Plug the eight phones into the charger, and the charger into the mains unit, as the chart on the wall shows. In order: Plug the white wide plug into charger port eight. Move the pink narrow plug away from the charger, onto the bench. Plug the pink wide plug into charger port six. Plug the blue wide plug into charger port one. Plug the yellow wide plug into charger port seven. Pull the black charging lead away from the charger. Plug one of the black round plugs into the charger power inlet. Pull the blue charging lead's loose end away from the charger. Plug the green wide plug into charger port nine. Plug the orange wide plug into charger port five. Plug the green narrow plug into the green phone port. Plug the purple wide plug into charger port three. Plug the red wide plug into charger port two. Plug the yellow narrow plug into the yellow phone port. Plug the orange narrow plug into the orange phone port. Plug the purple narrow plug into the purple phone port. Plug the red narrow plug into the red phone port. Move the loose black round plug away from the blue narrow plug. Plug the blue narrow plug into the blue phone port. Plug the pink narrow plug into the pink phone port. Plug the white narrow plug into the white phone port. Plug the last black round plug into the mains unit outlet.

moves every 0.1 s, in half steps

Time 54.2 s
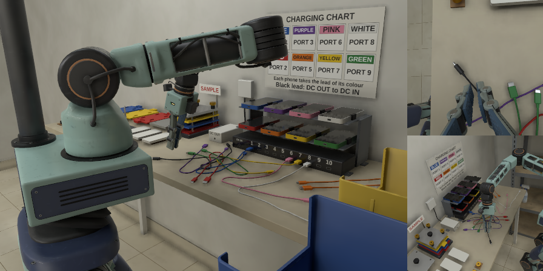C516 R475588531476596516557500582010e534505445

R590496524500554500500e506484466
R605498529500562500500e506484466
R612500529500564500500e504490476
R612500529500564500500e502490486
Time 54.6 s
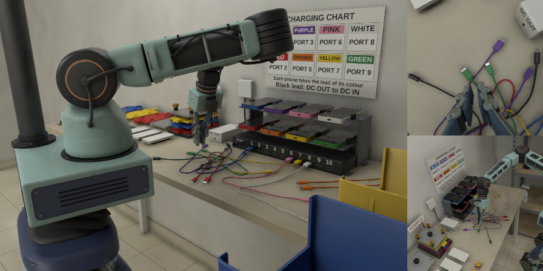C516 R497587537485596525587501548010e535502439

R596502525501564498500e499484493
R583500521501564498500e496480500
R574504520501550498500e497492507
R573508519501534498500
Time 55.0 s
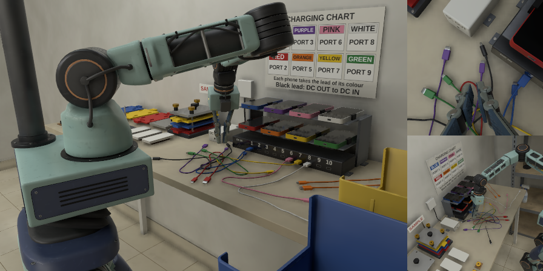C516 R514588542496596529599501512010e535500438

R557512514500522500500
R535512509501514498500
R515506505501506498500
R505500502
